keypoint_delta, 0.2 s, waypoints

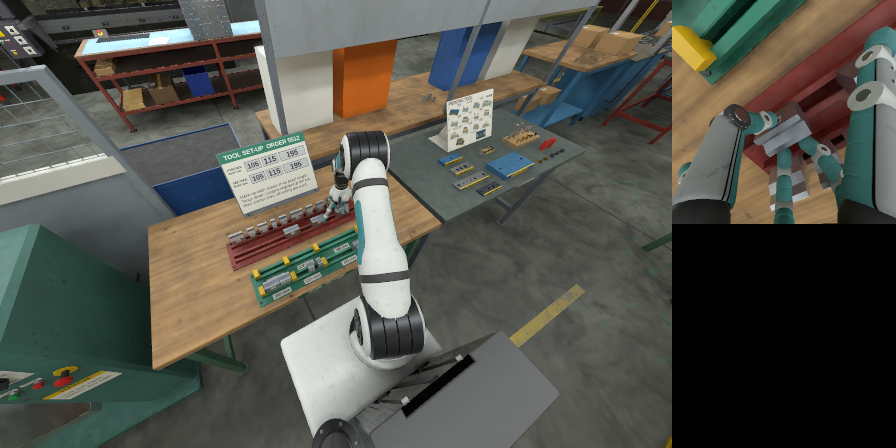R 24 819 732, 0 100 0, -47 0 88, 36, tips 0 -26 147, 109 -35 132, 15 21 146, -15 21 147, -111 -36 131. Camera 877, 0 79 61, 100 0 0

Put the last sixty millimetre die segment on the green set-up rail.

R501505499495499507503499493t500503500i503499497m498497500r503496500l497499498
